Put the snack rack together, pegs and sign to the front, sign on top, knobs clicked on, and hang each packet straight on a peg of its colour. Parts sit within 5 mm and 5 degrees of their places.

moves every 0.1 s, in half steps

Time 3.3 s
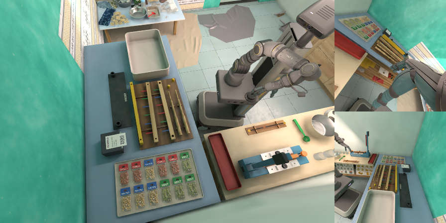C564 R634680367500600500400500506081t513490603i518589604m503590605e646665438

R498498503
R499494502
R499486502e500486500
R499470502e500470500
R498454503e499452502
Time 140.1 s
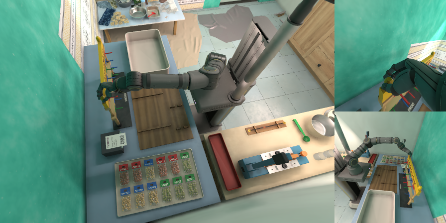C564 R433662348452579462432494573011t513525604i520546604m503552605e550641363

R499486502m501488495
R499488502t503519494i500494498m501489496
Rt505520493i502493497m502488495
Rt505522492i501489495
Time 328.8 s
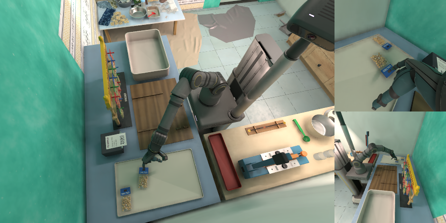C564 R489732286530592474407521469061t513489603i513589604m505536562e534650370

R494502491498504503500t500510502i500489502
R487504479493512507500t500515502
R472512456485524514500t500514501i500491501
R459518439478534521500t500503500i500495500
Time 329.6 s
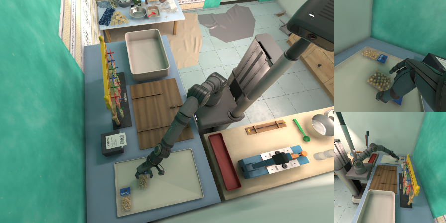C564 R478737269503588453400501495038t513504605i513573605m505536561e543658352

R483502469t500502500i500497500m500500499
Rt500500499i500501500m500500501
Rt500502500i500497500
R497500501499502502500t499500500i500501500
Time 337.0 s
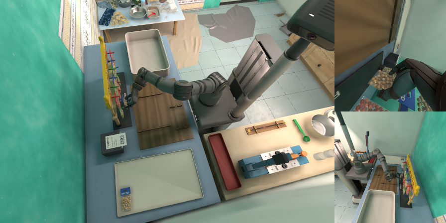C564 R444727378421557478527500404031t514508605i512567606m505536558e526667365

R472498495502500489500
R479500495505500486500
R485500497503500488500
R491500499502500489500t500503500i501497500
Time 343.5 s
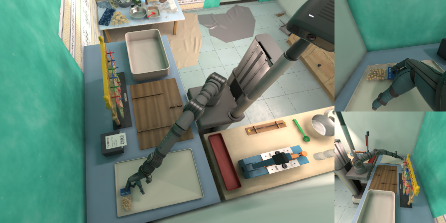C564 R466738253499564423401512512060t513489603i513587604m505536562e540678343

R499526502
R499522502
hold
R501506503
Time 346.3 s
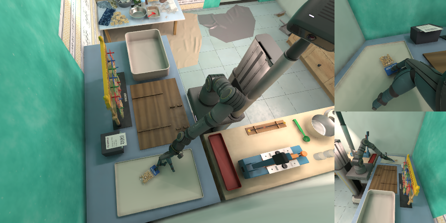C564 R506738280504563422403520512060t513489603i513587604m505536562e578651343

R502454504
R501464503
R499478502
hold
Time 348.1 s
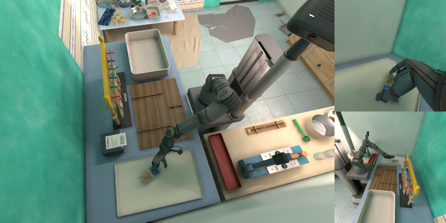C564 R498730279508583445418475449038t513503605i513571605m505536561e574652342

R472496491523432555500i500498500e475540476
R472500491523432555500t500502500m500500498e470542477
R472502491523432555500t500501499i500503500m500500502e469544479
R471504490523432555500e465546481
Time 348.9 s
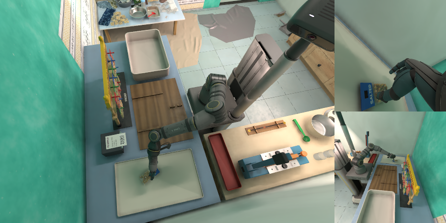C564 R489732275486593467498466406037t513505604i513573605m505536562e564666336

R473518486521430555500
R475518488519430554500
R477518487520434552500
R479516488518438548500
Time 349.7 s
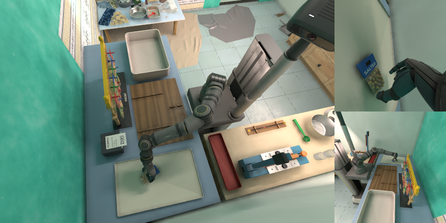C564 R482737272462587467561496421037t513505604i513573605m505536562e552679336

hold
hold
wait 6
R499510504
R500522507502500501500
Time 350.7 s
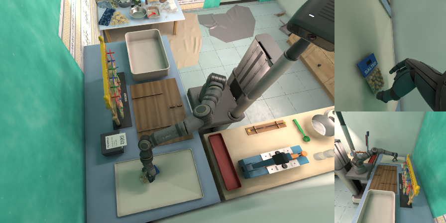C564 R482737272462586467562497421037t513505604i513573605m505536562e552679336

R499532509
R500534507
R499530504
R501522503e501518496
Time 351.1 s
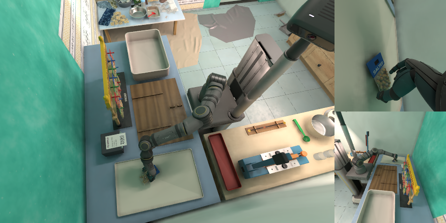C564 R482742273462587467562498421037t513505604i513573605m505536562e551681336

R499512502
hold
hold
Rt500504500i500497500
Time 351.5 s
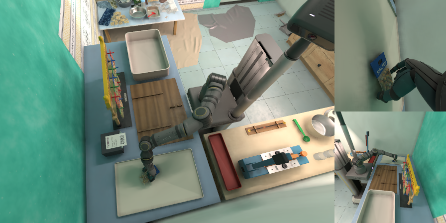C564 R482744273462587468562498421037t512505604i513573605m505536562e552683336

Rt500506500i500495500
Ri500495500
Rt501505500i500495500
Rt501501500i500499500
Rt501503500i500497500m500500499
Rm500500498
Rt501504500i500496500
Rm500500498
Rm500500498
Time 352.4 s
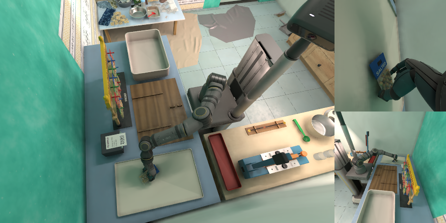C564 R482744273462587468562498421031t512509604i513568605m505536559e552683336

hold
hold
R499482502
R498464506498502499500
R493448529492512497500
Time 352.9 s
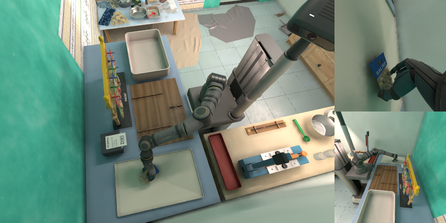C564 R482741273462586467561497421031t512509604i513568605m505536558e552682336

R487444559485526494500
R479450595476540493500
R474458620470552491500e537432506
R471466635468558490500e530434513
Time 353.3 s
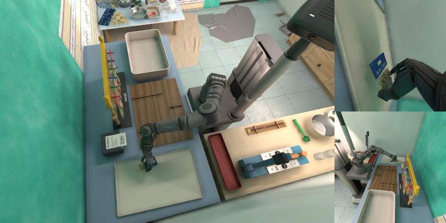C564 R478733287458584465542484411031t512509604i513568605m505536558e557672336

R470468640466560489500e520442516
R469468641466560489500e510446521
R469468641466560489500e501452523
R469470641466562489500e496456527
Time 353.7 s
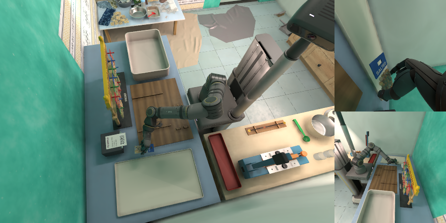C564 R473728309451580465510465407031t512509604i513568605m505536558e559663339

R469470641465562488500e491460528
R469470641465562488500e487462530
R468468640463560490500e481466531
R466470639463560490500e479468531
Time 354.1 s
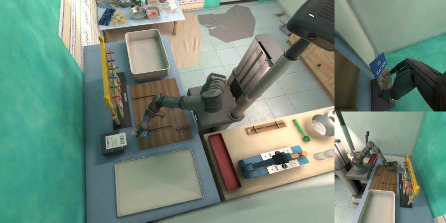C564 R468723332444576467477447418031t512509604i513568605m505536558e557656344

R467474637463560490500e475472534
R468478633462560489500t499504500e473476532
R467482630461560490500e470480533
R466486629459558489500e468484534
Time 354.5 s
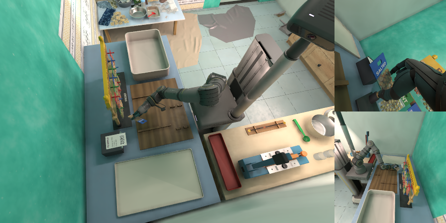C564 R462719353438573471450435444031t511509604i513568605m505536558e553652349

R467488627456558490500e466486535
R466490625455558489500e465490537
R467494623455556489500e465490537
R466500622452556489500e463494537
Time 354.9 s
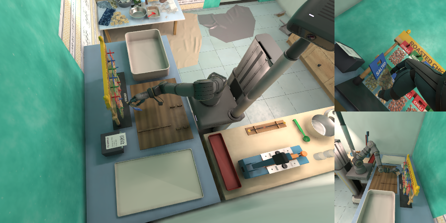C564 R456718373434570473433429480031t511509604i513568605m505536558e547650355

R465502619452556489500e463496540
R465506616449554490500e464498539
R464508613449554490500e465500537
R465512612446554490500e465502541
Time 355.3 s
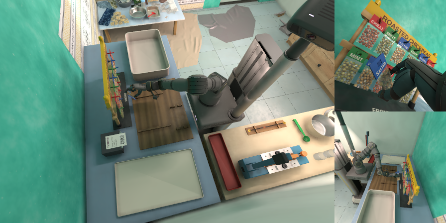C564 R450719392430567474428434521031t511509604i513568605m505536558e541650361

R465514609446554490500e466504540
R465516609445554492500e467504541
R466518607445554492500e469504542
R466518607445554492500e471504546
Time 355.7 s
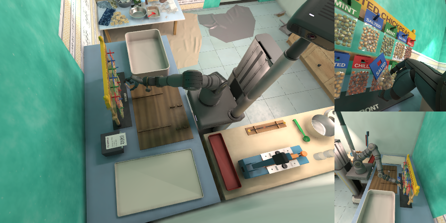C564 R444721409426563475437450560031t511509604i513568605m505536558e535651368

R466518607445552492500e473504547
R466516607445552492500
R464516606445552492500
R465516605445552492500
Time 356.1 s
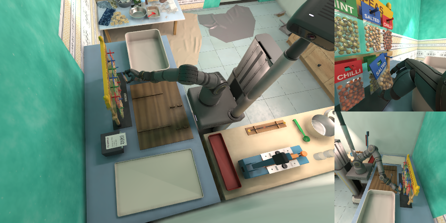C564 R438724426422559478457476587031t511509604i513568605m505536558e531651376

R468516597450550492500
R476512578458540494500
R483508556472528495500
R490504532483516496500
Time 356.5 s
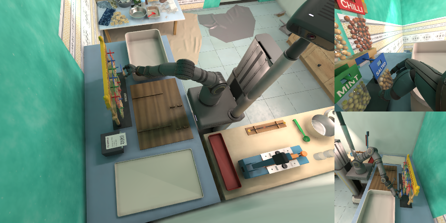C564 R434726439420557482477498597031t511509604i513568605m505536558e528652384

hold
R497500505
R499500502500502500500
hold
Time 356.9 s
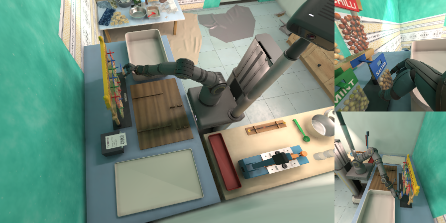C564 R434726440420558483479500598031t511509604i513568605m505536558e527652386

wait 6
R500500500
hold
hold
R497500498499500502500
R493500500498500503500
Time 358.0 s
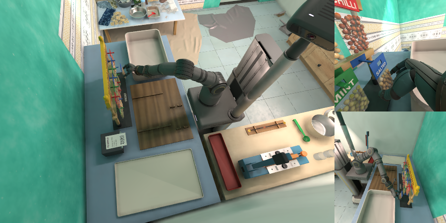C564 R434726440420558483479500598031t511509604i513568605m505536558e527653385

R484500499497498505500t501504500
R477498499497498505500
R469496496497498501500
R467496492499500497500
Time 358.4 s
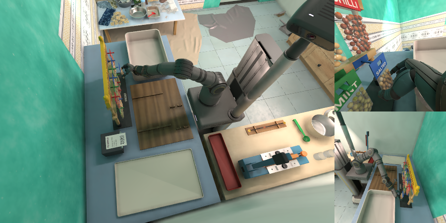C564 R431726439419556482479501598031t512509604i513568605m505536558e526654386

R468496493501500491500
R475498495505500486500
R481500497503500485500
R488500497502500489500
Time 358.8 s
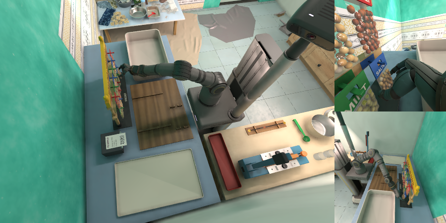C564 R426726438422561482479501598031t512509604i513568605m505536558e525656386

hold
hold
R500500500501500498500
hold
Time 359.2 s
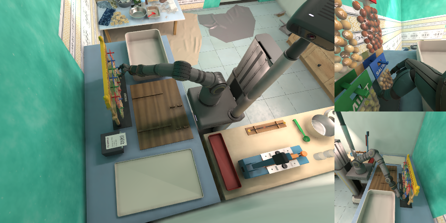C564 R426726438424563483479501598031t512509604i513568605m505536558e524656386

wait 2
Rt500502500i500498500
Rt499500500i500499500
Rt500499500i500501500
Rt500498500i500502500
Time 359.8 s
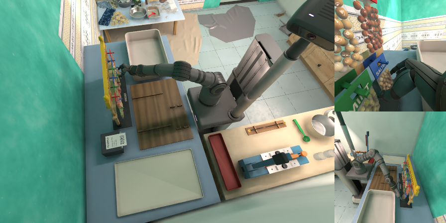C564 R426726438424563483479501598032t511508604i512569605m505536558e524657386

Rt500498500i500503500
Rt500497500i500503500
Rt501498500m500500502
Rm500500503
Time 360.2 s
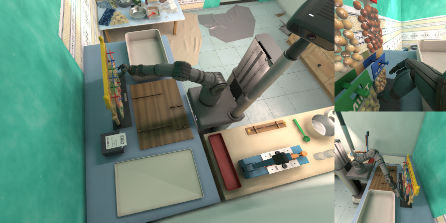C564 R426726438424563483479501598036t512505604i512572605m505536559e524657386

Ri500501500
Rt501500500m500500502
hold
hold
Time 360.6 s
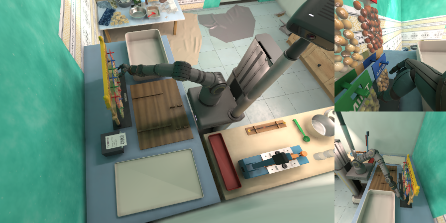C564 R426726438424563483479501598037t512505604i512573605m505536562e524657386

hold
hold
hold
hold
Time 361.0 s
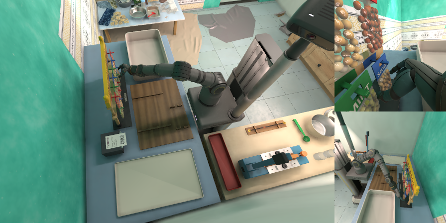C564 R426726438424563483479501598037t513505604i512573605m505536562e524657386

hold
hold
hold
hold
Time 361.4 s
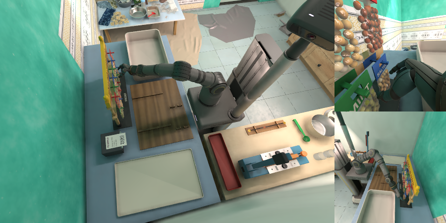C564 R426726438424563483479501598037t513505604i512573605m505536562e524657386

hold
hold
R508492503t500499500i500502500
R517486504
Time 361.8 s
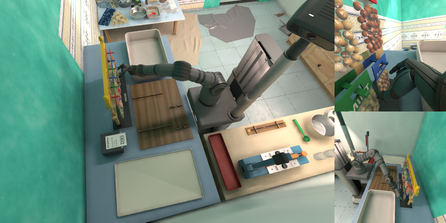C564 R426726438424563483479501598037t513505604i512574605m505536562e524656386

R529472507498500506500
R538464509495500514500t500503500i500498500
R535460509493500532500t500509500i500492500
R529460507491500549500t500512500i500489500e513482506
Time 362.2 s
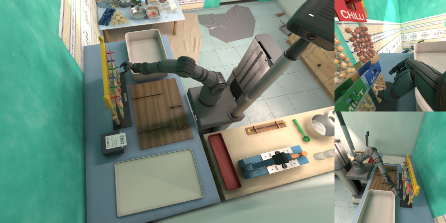C564 R431720439418555482479501598030t512510604i512570606m505536562e528651387

R518464505489500563500t500511500i500489500
R514468505488500564500t500502500i500498500
R509476504490500554500t500503500i500497500m500500498
R506482502493500539500t500501500i500497500m500500501
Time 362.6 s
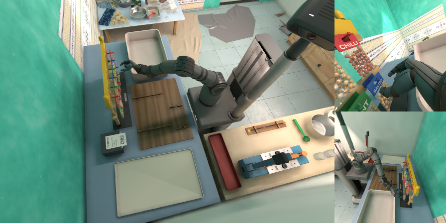C564 R433714440405524479479500598020t513517604i512563606m505536561e528651388

R503490499494500523500i500496500m500500501
Rt500503499i500495499m500500499
Rt500501500i500499500m500501500
hold
Rm500500501
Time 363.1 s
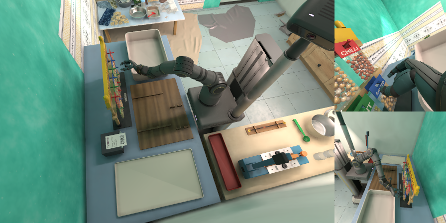C564 R433713440404517479479500598018t513518604i513560606m505536562e527652389

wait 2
R496500499
R491498499
R481498497
R473496496
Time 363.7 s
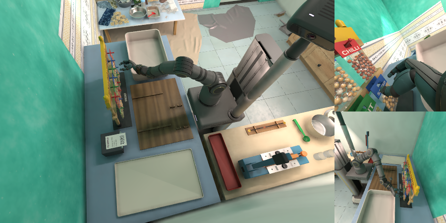C564 R431713439404517479479500598018t513518604i513560606m505536562e526653389

R472496495502502501500
R473496496
R481498497
R487498498
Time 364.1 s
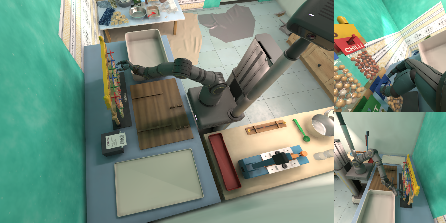C564 R427712439404517480479500598018t513518604i513560606m505536562e525655388

R489498498
R491498499
R491498499
R491498499
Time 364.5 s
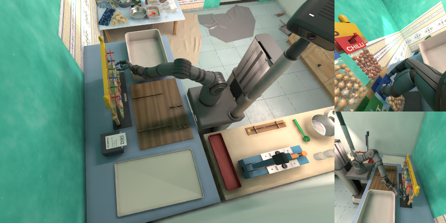C564 R426712438404517480479500598018t513518604i513560606m505536562e525655388

hold
hold
R500500500
R504500501
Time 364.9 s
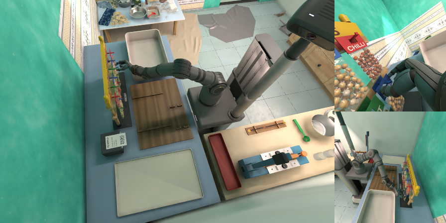C564 R425712438404517480479500598018t513518604i513560606m505536562e524656388

R515502503
R527502506
R533502508
R535504509
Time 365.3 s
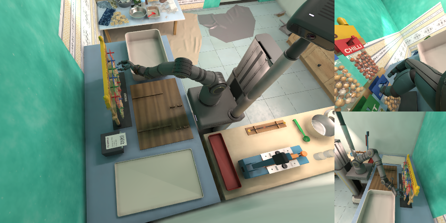C564 R429712439404517480479500598018t513518604i513560606m505536562e525654388

R529504507
R521502505e505494496
hold
R504500501
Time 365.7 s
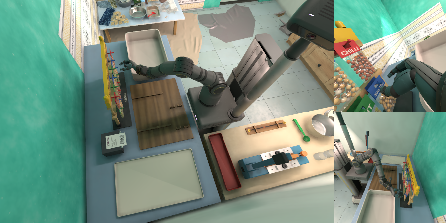C564 R433713440404517480479500598018t513518604i513560606m505536562e526653388

hold
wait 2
R503500488
R507500471
R514500444
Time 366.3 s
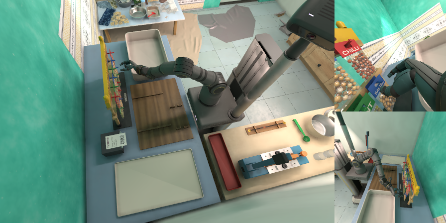C564 R433713439404517480479500598018t513518604i513560606m505536562e527652387

R517500425498498499500
R517498425
R514500440
R508500464
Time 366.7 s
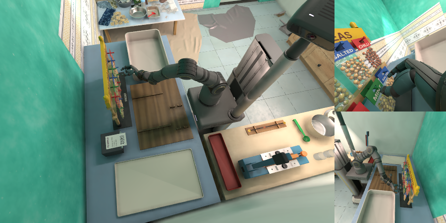C564 R436713427404517479479500598018t513518604i513560606m505536562e530649383

hold
R502500494
hold
hold
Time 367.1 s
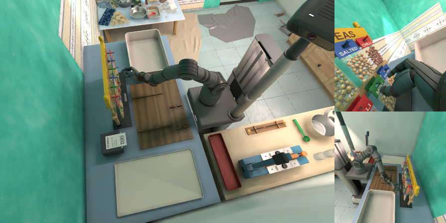C564 R437713425404517479479500598018t513518604i513560606m505536562e531649382

hold
R496498499
R491498499
R481498497
R475498495
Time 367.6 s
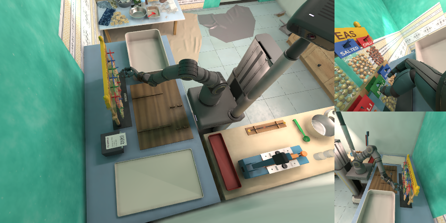C564 R436713425404517479478500598018t513518604i513560606m505536562e531649381

R471496493
R473496494
R479496495e493512488
R485498497e495510489
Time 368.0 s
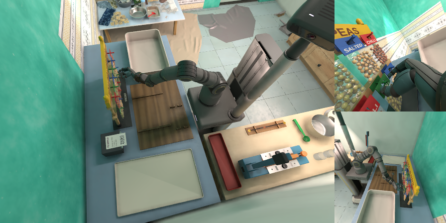C564 R431712424404517479479500598018t513518604i513560606m505536562e529651381

R488498499e497508491
R491498499500502500500e497504498
R491498499
R491498499
